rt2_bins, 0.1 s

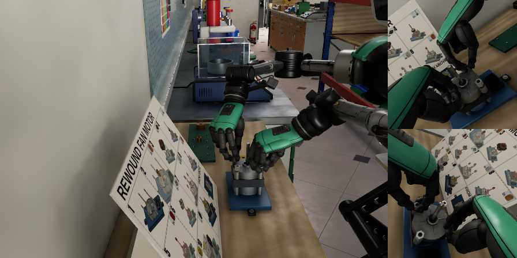R 493 -31 952, -15 13 -98, 58 81 3, 1, tips 11 38 123, 24 52 124, 7 58 125, -10 40 61, -21 40 55. L 432 31 950, 16 -15 -98, -98 8 -17, 1, tips 18 -40 123, 24 -57 125, 5 -54 124, -9 -40 61, -21 -40 55. Base. Camera 574 762 1363, 3 -92 -39, -100 -2 -3

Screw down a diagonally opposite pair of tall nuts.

0 128 128 128 123 132 95 255 128 128 128 128 128 128 128 128 128 128 128 128 128 128 127 128 128 128 134 123 95 255 128 128 128 128 128 128 128 128 128 128 128 127 128 128 127 128 128 128
